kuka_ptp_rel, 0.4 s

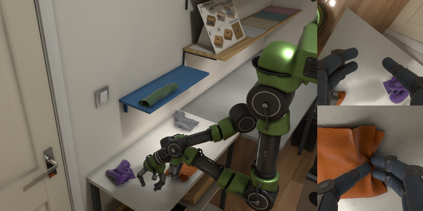R joints -44 37 36 -32 -99 -49, 498 100 17, 0 -3 -100, -11 99 -3, 0, tips 0 -7 142, 12 10 144, -12 9 145. L joints 9 -11 118 -22 -61 -151, 470 330 133, 14 9 -99, 81 56 17, 36, tips 0 27 145, 12 -26 147, -12 -26 146. Torso joints 715. Camera -189 1071 1093, 55 -67 -50, -76 -64 1

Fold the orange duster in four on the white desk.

R: PTP_REL {A1 0.06, A2 -0.14, A3 0.13, A4 -0.02, A5 0.05, A6 -0.05}
R: SET_thumb({thumb_x 0.0, thumb_y 3.7, thumb_z -0.8})
R: SET_index({index_x 0.0, index_y -4.3, index_z -1.4})
R: SET_middle({middle_x 0.0, middle_y -3.3, middle_z -0.9})
L: GRIP(36.0)
